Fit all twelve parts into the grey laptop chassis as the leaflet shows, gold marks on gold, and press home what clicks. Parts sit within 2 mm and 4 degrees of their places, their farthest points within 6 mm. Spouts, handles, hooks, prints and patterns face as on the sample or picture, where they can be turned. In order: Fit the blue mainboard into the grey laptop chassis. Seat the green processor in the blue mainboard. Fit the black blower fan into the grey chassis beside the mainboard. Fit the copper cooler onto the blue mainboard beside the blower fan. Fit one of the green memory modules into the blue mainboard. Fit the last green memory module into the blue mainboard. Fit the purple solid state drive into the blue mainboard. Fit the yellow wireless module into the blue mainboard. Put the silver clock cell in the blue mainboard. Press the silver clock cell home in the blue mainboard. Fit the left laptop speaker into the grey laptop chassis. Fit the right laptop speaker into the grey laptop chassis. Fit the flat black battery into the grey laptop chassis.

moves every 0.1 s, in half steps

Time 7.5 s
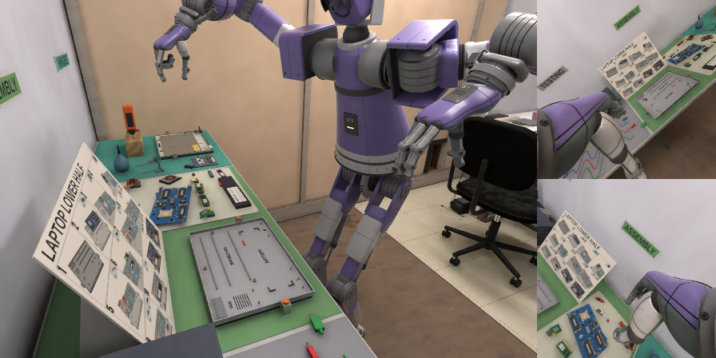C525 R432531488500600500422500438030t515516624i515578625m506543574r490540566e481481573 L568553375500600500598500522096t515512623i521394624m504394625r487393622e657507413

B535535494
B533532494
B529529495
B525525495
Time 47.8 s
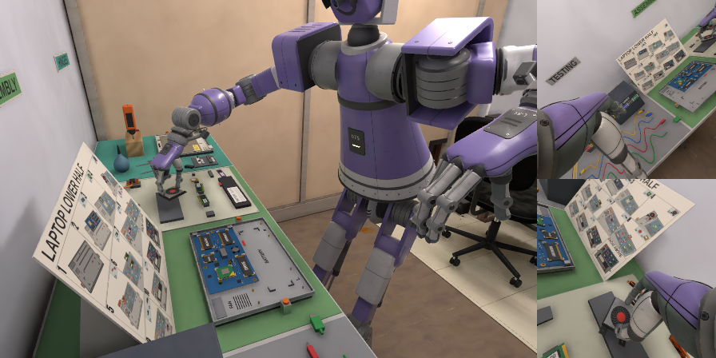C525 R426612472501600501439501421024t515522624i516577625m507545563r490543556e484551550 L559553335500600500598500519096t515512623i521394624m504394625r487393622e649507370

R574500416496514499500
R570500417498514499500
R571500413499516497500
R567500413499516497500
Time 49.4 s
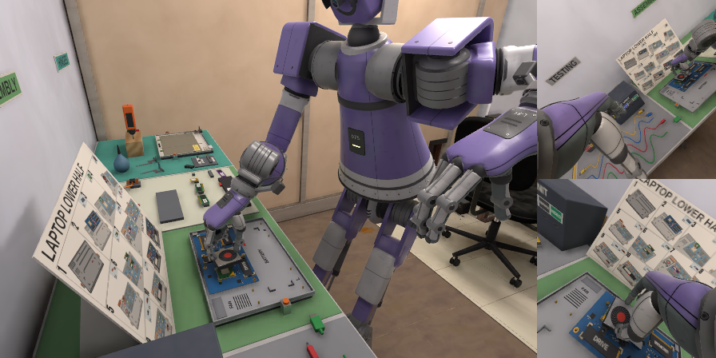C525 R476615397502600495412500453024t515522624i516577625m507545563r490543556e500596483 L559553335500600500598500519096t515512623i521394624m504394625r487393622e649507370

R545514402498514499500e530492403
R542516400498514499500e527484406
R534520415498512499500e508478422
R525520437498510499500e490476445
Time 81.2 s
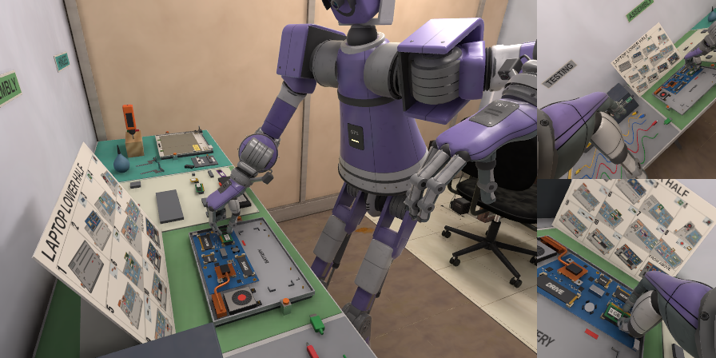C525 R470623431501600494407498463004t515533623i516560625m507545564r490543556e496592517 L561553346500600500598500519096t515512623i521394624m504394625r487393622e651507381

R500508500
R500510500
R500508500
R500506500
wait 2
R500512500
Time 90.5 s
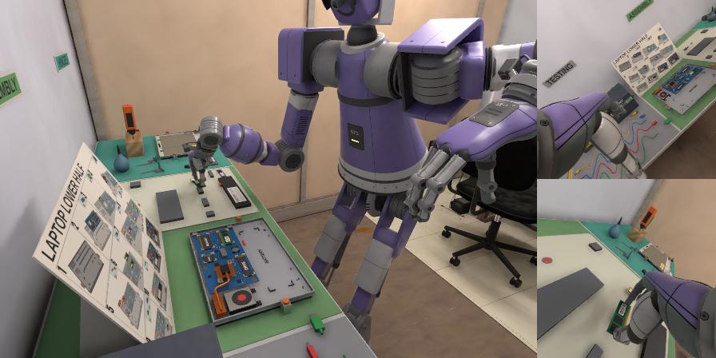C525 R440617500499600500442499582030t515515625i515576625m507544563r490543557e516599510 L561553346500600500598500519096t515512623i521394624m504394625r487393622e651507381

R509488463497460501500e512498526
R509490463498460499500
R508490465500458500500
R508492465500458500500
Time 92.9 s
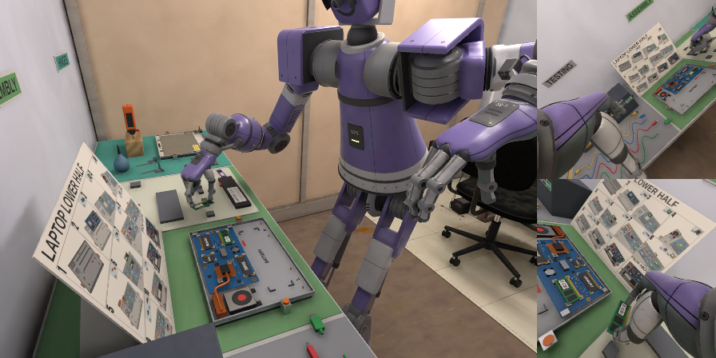C525 R451613454503600497431500428030t515515625i515576625m507544563r490543557e505590532 L561553346500600500598500519096t515512623i521394624m504394625r487393622e651507381

R507502462498458499500
R507502462498458499500
R509502463498460499500
R509504463498460499500
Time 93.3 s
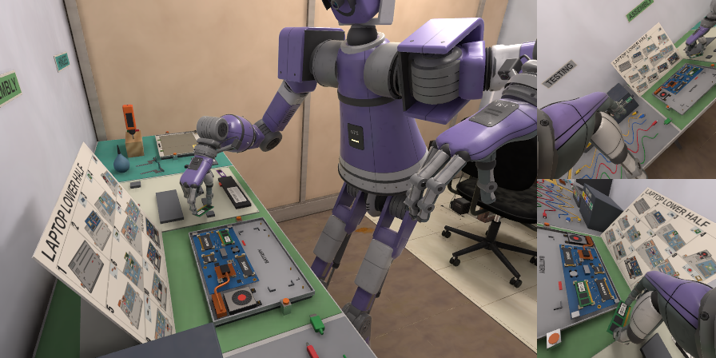C525 R452613447504600498452500412030t515515625i515576625m507544563r490543557e497588531 L561553346500600500598500519096t515512623i521394624m504394625r487393622e651507381

R507504462498460499500
R507504462501458498500
R509504463501458498500
R509506463500460500500
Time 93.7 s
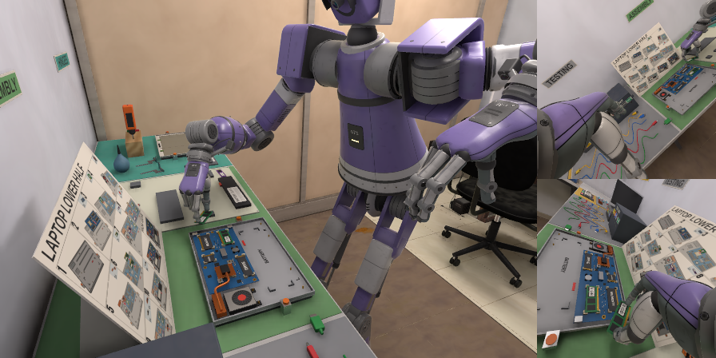C525 R454614439505600499483500402030t515515625i515576625m507544563r490543557e490585526 L561553346500600500598500519096t515512623i521394624m504394625r487393622e651507381

R509508463498460499500
R509508463498460499500
R509508463501460498500
R508512460501458498500
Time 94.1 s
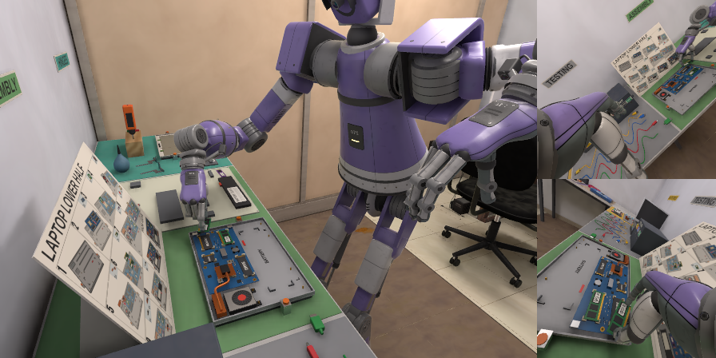C525 R456616431506600501511500401030t515515625i515576625m507544563r490543557e484584518 L561553346500600500598500519096t515512623i521394624m504394625r487393622e651507381

R507514462500460500500
R507516468500466500500
R506518477500472500500
R503518484498482499500
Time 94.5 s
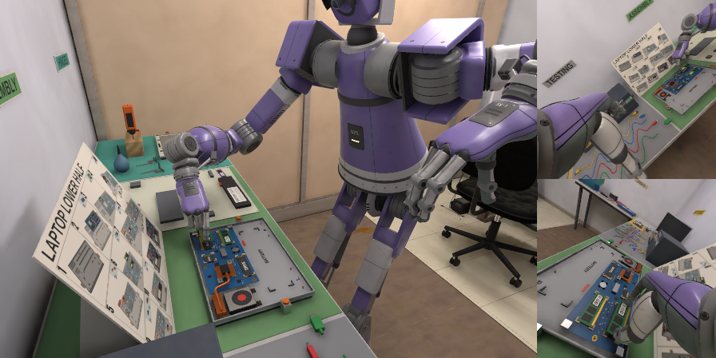C525 R458620425506600502534500406030t515515625i515576625m507544563r490543557e480583509 L561553346500600500598500519096t515512623i521394624m504394625r487393622e651507381

R503514492500492500500
R501508496500498500500
hold
hold
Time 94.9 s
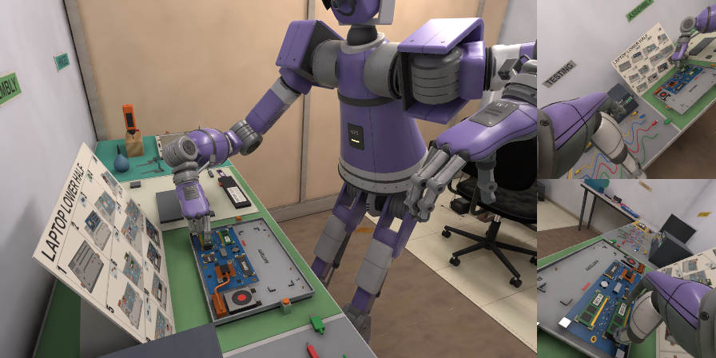C525 R458621425506600502536500407030t515515625i515576625m507544563r490543557e480583507 L561553346500600500598500519096t515512623i521394624m504394625r487393622e651507381

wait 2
R497502501500498500500
R497506503500496500500
R497506501
R500506500
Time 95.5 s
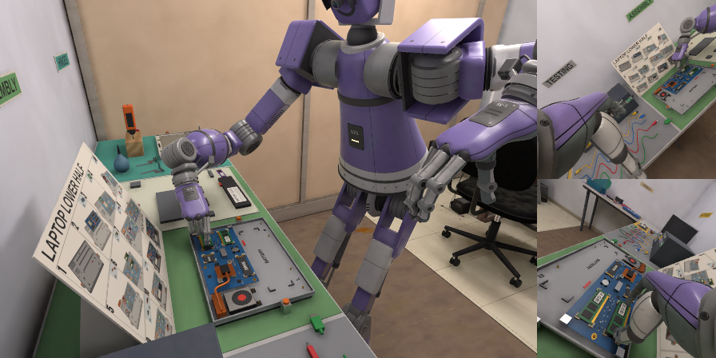C525 R457622425506600502537500407030t515515625i515576625m507544563r490543557e480583507 L561553346500600500598500519096t515512623i521394624m504394625r487393622e651507381

R500506500
R500510500
R500510500
R500510500
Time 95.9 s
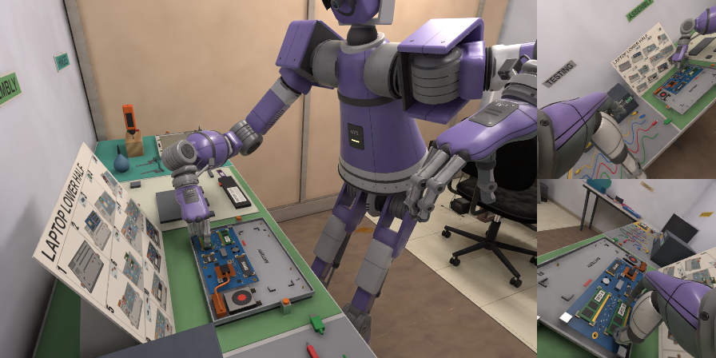C525 R457624425506600502537500407030t515515625i515576625m507544563r490543557e480583507 L561553346500600500598500519096t515512623i521394624m504394625r487393622e651507381

R500508500
hold
R500508500
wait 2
R500514500
R502518501
R501524503
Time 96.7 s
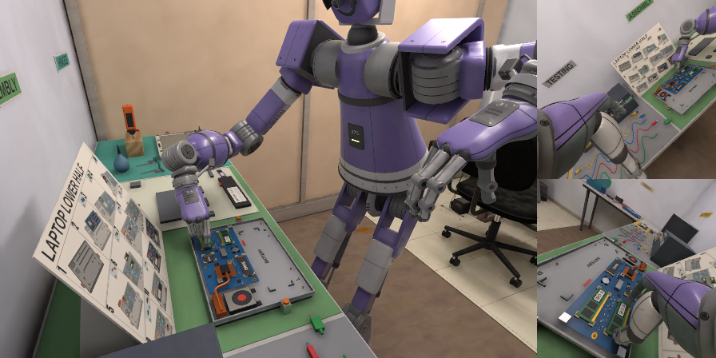C525 R457624425505600502537500407030t516514625i515575625m507544563r490543557e480583507 L561553346500600500598500519096t515512623i521394624m504394625r487393622e651507381

R501528503
R501534503
R501536503
R501536504
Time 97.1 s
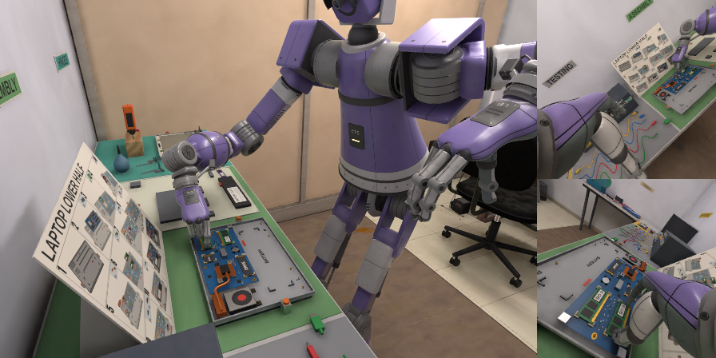C525 R457624424505600501537499407031t516513624i515574624m507544563r490543557e481583507 L562553346500600500598500519096t515512623i521394624m504394625r487393622e651507381

hold
hold
R501524504t500513499i501494500
R501514504t499505500i500502501m500499505r500498503
R501506504t499496500i500511501m500499509r500497507
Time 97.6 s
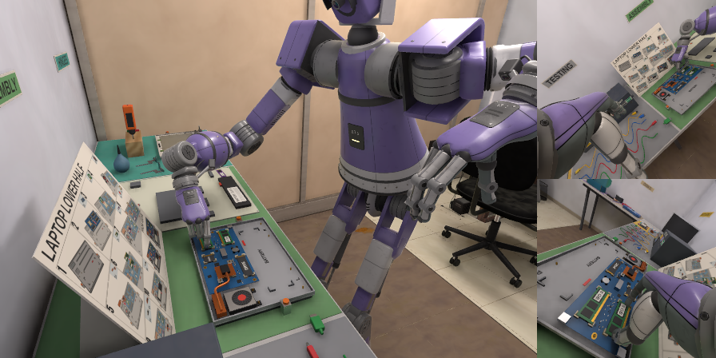C525 R457624424505600502537500407031t516513625i516574625m507544564r490543557e480583507 L561553346500600500598500519096t515512623i521394624m504394625r487393622e651507381

R501500504t499493500i500514501m500500508r500499507
R501494503t499491500i500515501m500500506r500499506
R499490502t499490500
R500492500i499501500r500499502
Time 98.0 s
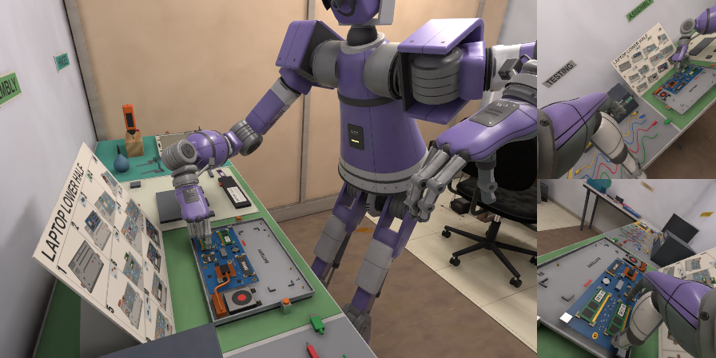C525 R457623425506600502537500407044t515507625i515588626m507543573r490541565e480583507 L561553346500600500598500519096t515512623i521394624m504394625r487393622e651507381

Rt500499500
Rt500501500
Rt500502500i500499500
R499498502t500502500
R500488511500504500500t500507500i500494500
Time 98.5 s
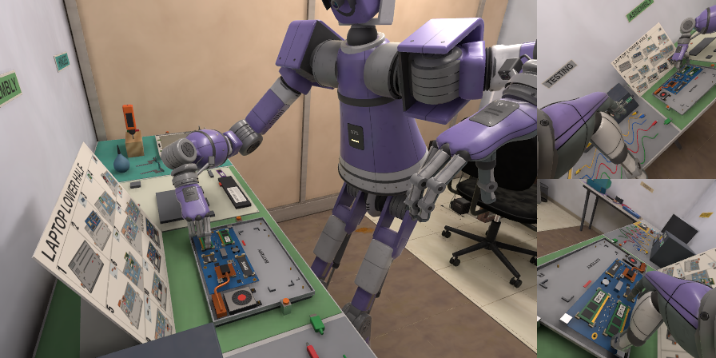C525 R457622425506600502537500407044t515506624i515588626m507543574r490540566e480583507 L561553346500600500598500519096t515512623i521394624m504394625r487393622e651507381

R500476525500510500500t500511500i500490500
R498470554499520502500t500511500i500490500
R495470579499528502500t500510500i500489500e524500583
R496476601500534500500t500509500i500494500
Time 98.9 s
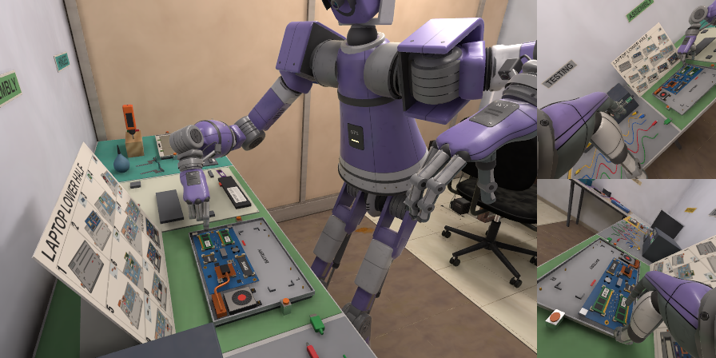C525 R457616437505600501522500403025t515519625i515574626m507543574r490540566e482582519 L561553346500600500598500519096t515512623i521394624m504394625r487393622e651507381

R496482607500538500500t500503500i500494500
R497486609502540501500t501502499i501493499
R497490611502540501500t500501500i500497500
R496494613500540500500t500502499i500496499e565470599
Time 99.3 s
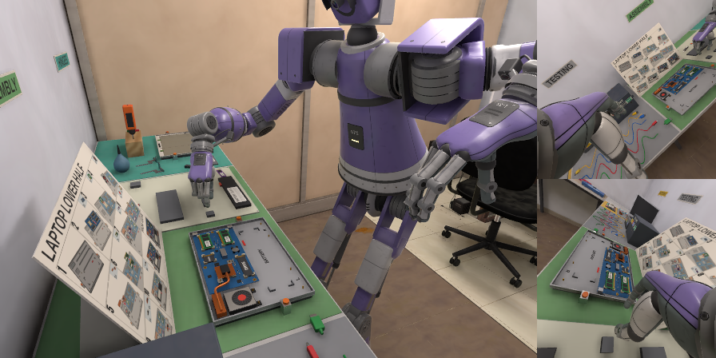C525 R456613460504600500494500400019t515522624i515569625m507543574r490540566e492578542 L561553346500600500598500519096t515512623i521394624m504394625r487393622e651507381

R497496609500538500500t500506499i500494499m500500499r500500498e574474585
R497498611502538501500t500499500i500500499m499500501r500501500e581476576
R497500609502538501500t500500501i500503501r500500501e587480560
R497502611502540501500r500500501e591486547
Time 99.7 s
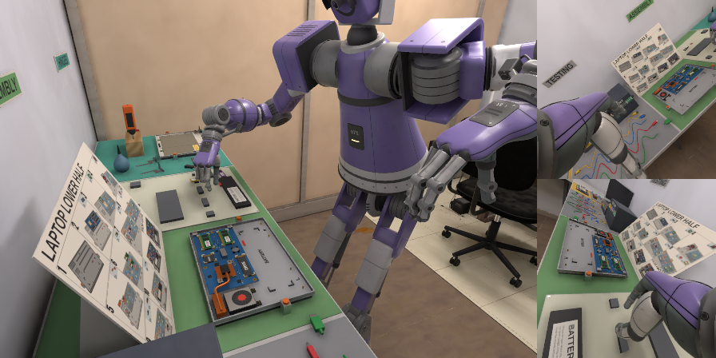C525 R455612482503600498467499406018t515523624i515569625m506543574r490540566e508573558 L561553346500600500598500519096t515512623i521394624m504394625r487393622e651507381

R497504609502540501500
R497506609502540501500
R495506609502540501500
R495510611502540501500
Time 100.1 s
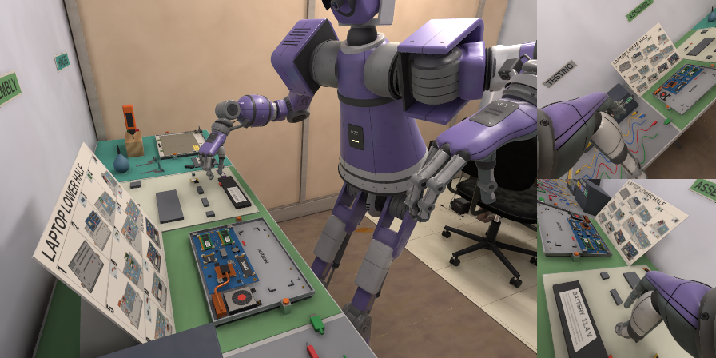C525 R454613502502600498445499417017t515524625i515570626m506543574r490540566e527571563 L561553346500600500598500519096t515512623i521394624m504394625r487393622e651508381

R497512611504540501500
R497514609504538501500
R497516609502538501500
R497522609502540501500
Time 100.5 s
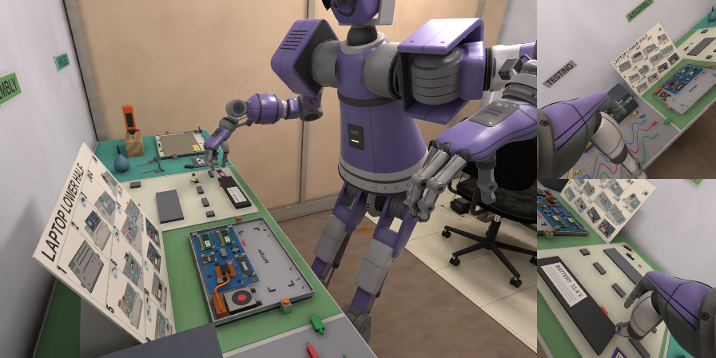C525 R453616528501600499422500438017t515524625i515570626m506543574r490540566e540570564 L561553346500600500598500519096t515512623i521394624m504394625r487393622e651508381

R497528605502538501500
R496534588502532501500
R498534567502524501500
R497528537502514501500
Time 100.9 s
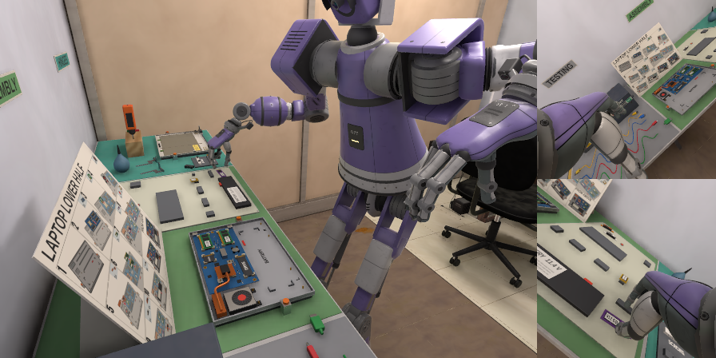C525 R452622544500600499410499456017t515524625i515570626m506543574r490540566e546571562 L561553346500600500598500519096t515512623i521394624m504394625r487393622e651508381

R500520517e504512489
R501512504
R500504500500502500500
hold
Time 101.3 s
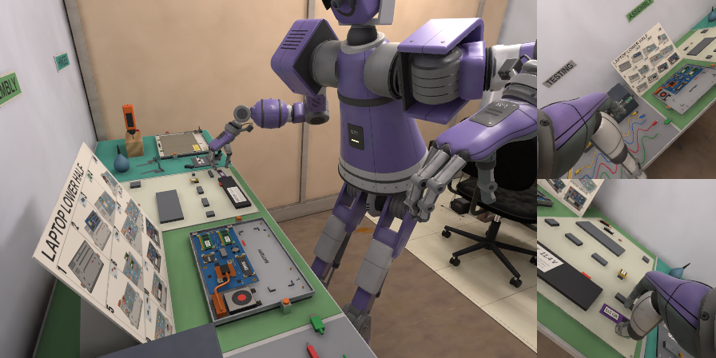C525 R452624545500600499410500457017t515524625i515570626m506543574r490540566e547572560 L561553346500600500598500519096t515512623i521394624m504394625r487393622e651507381

hold
hold
R499510497t500506500i500493500
R498518495
R499520496t500506500i500492500
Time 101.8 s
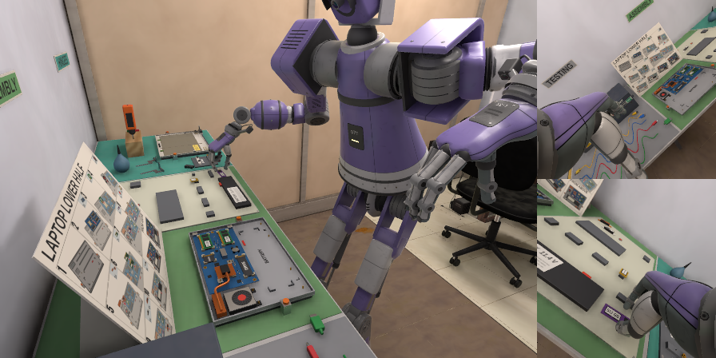C525 R452626545500600499410500457011t515528625i515565626m506543574r490540566e546573560 L561553346500600500598500519096t515512623i521394624m504394625r487393622e651507381

R500516500t500505500i501492500
R500512500t500505500i501493500
R500508500t500505500i501492500
Rt500506499i500498499
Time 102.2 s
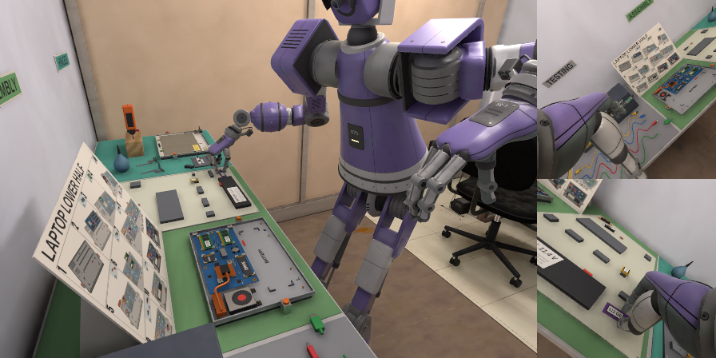C525 R452628545500600499410499457003t515532625i516558627m506543574r490540566e546574559 L561553346500600500598500519096t515512623i521394624m504394625r487393622e651507381

Rt500507500i500499499
Rt500507499i500500498
Rt500508499i500501499
Rt500506498i501495498
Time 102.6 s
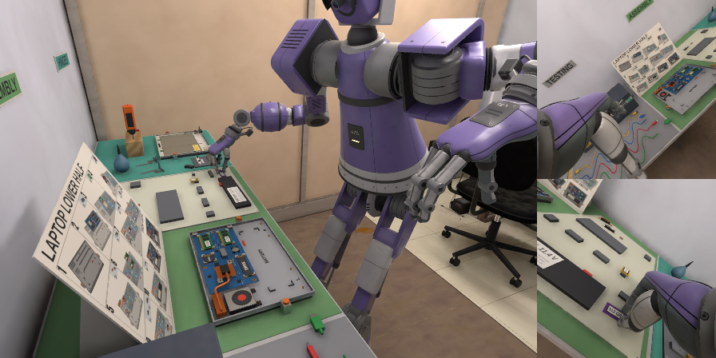C525 R452628545499600499410499457001t515535625i516559626m506543575r490540566e546574559 L561553346500600500598500519096t515512623i521394624m504394625r487393622e651507381

Rt501509497i502486497m500500499r500500499
R500504500t501512496i503481495m501500497r500500497
Rt501513496i503482494
Rm500500497r500500497
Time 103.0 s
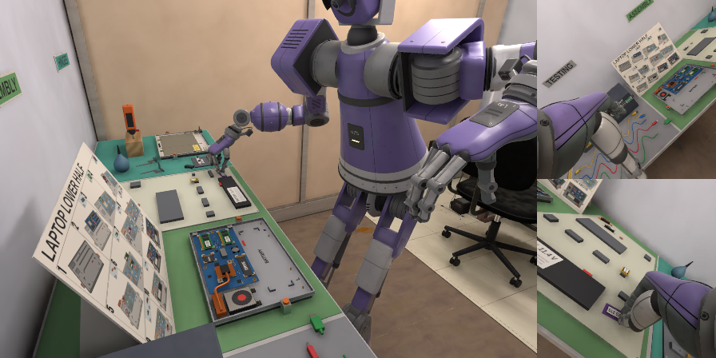C525 R452628545499600499410499457000t515537625i517554626m506543572r490540564e546574559 L561553346500600500598500519096t515512623i521394624m504394625r487393622e651507381

Rm500500497r500500497
Rm500500497
Rm500500497r500500497
R502504501
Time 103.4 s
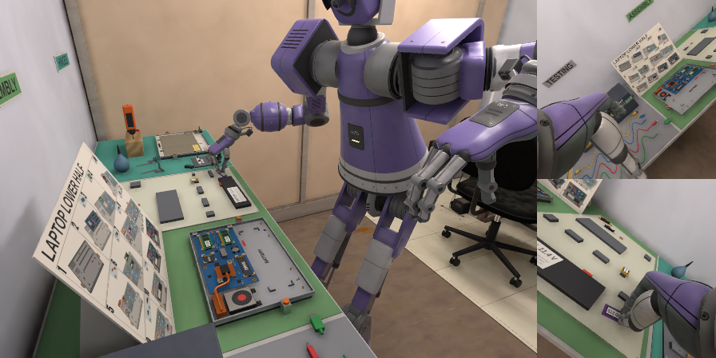C525 R452628545500600500409499457000t515537625i517553626m506543569r490540560e546574559 L561553346500600500598500519096t515512623i521394624m504394625r487393622e651507381

R502498501m500500497r500501497
R501492498
R500478489m500500497r500501498
R500468477
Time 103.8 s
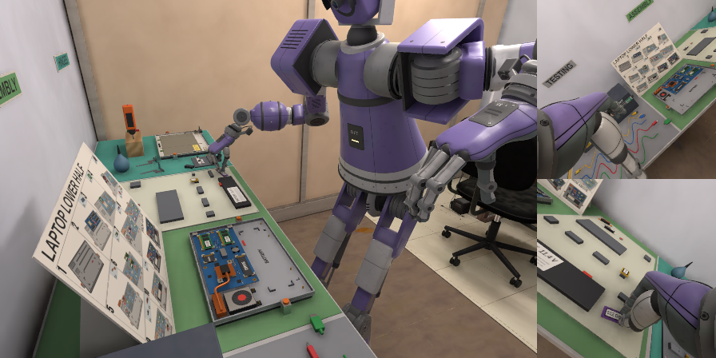C525 R452626544500600499410500457000t514537625i517552626m506543565r490541557e546573559 L561553346500600500598500519096t515512623i521394624m504394625r487393622e651507381

R500462451500502500500
R500462423m500501498r500501499
R501468403498502499500
R502474393
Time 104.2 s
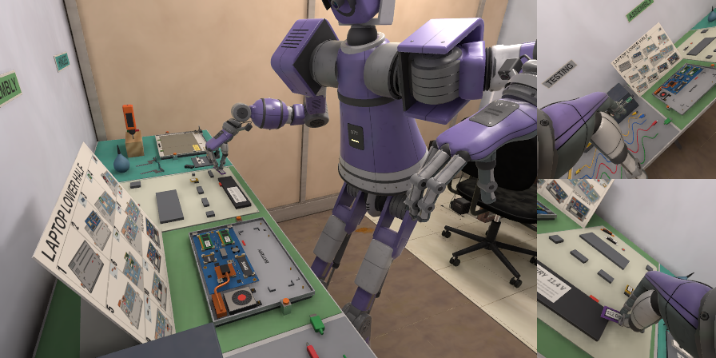C525 R452619530500600499409500458000t514537625i517552626m506544563r490542556e545575558 L561553346500600500598500519096t515512623i521394624m504394625r487393622e651507381

R506480388
R506482388498500499500
R509484384e467544454
R510488387498502499500
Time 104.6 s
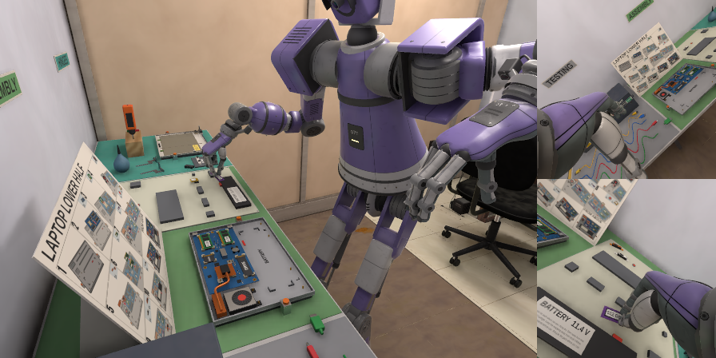C525 R453615507500600498409500459000t514537625i517552626m506544563r490542556e540583551 L561553346500600500598500519096t515512623i521394624m504394625r487393622e651507381

R513490386
R515492385498502499500
R519494386
R521494387496500499500
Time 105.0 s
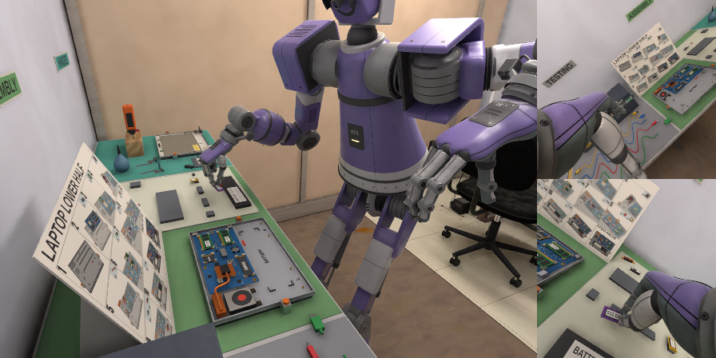C525 R456613486500600498408499460000t514537625i517552626m506544563r490542556e533592539 L561553346500600500598500519096t515512623i521394624m504394625r487393622e651507381

R524496385
R526498386499502497500
R526500390
R529498387498500499500e468518429
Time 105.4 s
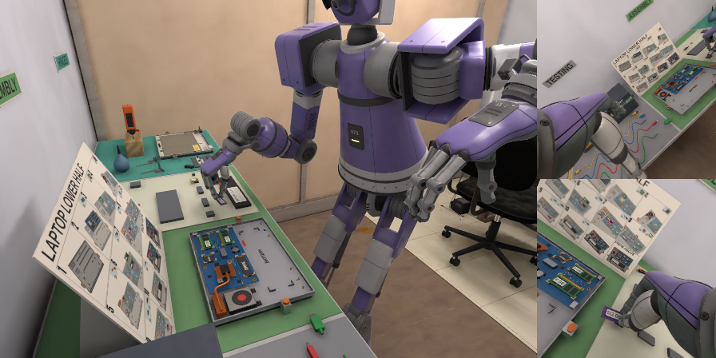C525 R462613460502600497408500461000t514537625i517552626m506544563r490542556e528598521 L561553346500600500598500519096t515512623i521394624m504394625r487393622e651507381

R530500390498500499500e457508447
R533502389e442502454
R536504392498502499500e449500446
R541508391e449498441
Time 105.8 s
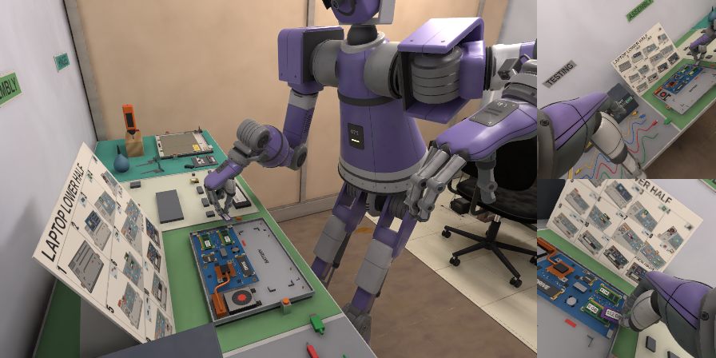C525 R469613438501600496407500462000t514537625i517552626m506544563r490542556e518599510 L561553346500600500598500519096t515512623i521394624m504394625r487393622e651507381

R542508392496500499500e447494439
R542510394498502499500e447490434
R544516399e477492426
R545518402498500499500e507494422
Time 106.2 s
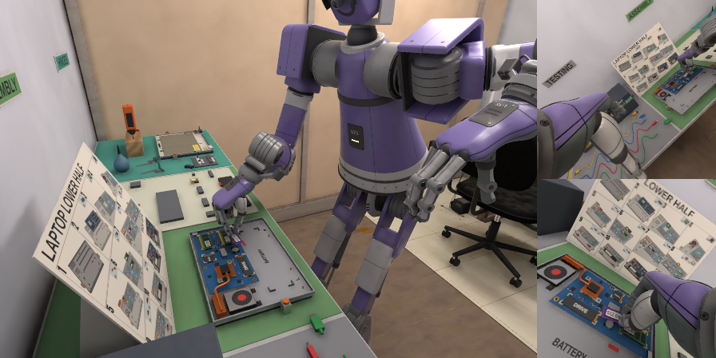C525 R477615416501600496407500464000t514537625i517552626m506544563r490542556e509598496 L561553346500600500598500519096t515512623i521394624m504394625r487393622e651507381

R543522415496500499500e521496433
R532524435e519498452
R518522462
R509516482
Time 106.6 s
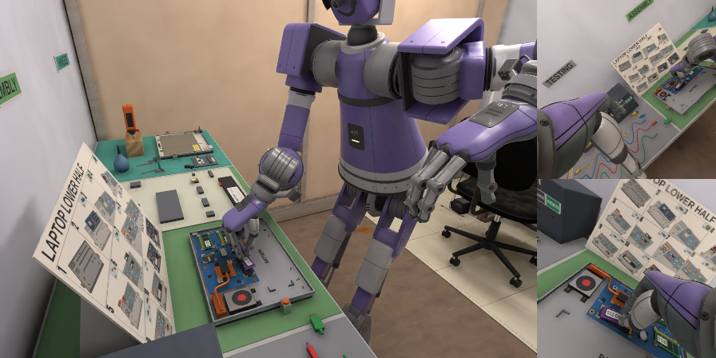C525 R484620402502600494407500464000t514537625i517552626m506544563r490542556e513597485 L561553346500600500598500519096t515512623i521394624m504394625r487393622e651507381

R504508495
R503506499
hold
hold
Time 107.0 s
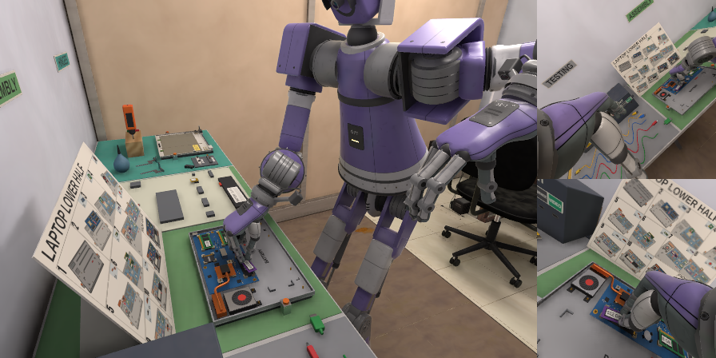C525 R485621402502600494407500464000t514537625i517552626m506544563r490542556e513597485 L561553346500600500598500519096t515512623i521394624m504394625r487393622e651507381

hold
R497500501498508499500
R497502503497516497500
R496504505497520497500
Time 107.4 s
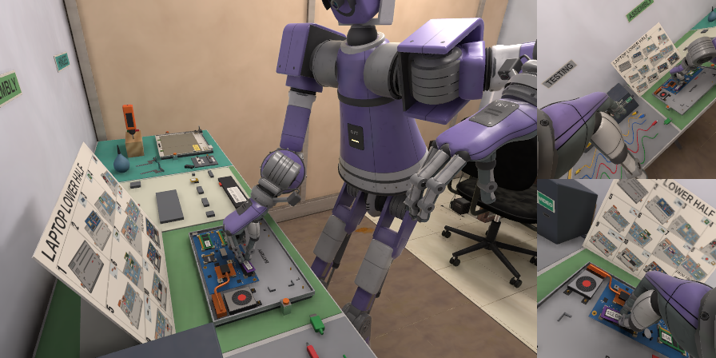C525 R484621402503600492404500471000t514537625i517552626m506544563r490542556e514598485 L561553346500600500598500519096t515512623i521394624m504394625r487393622e651507381

R496504505496520499500
R499504502498512499500
R502506501
R500508500
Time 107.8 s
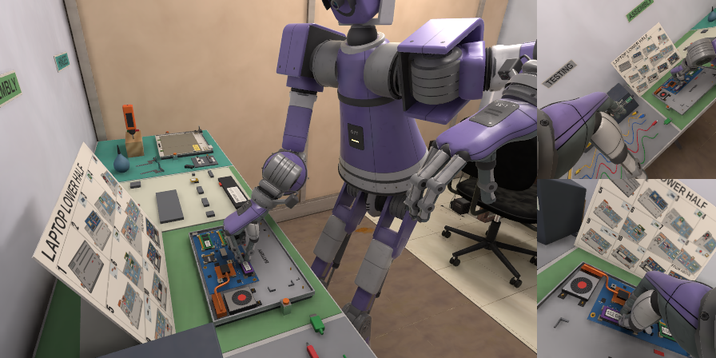C525 R484622402503600491403501478000t514537625i517552626m506544563r490542556e516598484 L561553346500600500598500519096t515512623i521394624m504394625r487393622e651507381

R500510500500500500500
R499510502
R500510500
R500508500
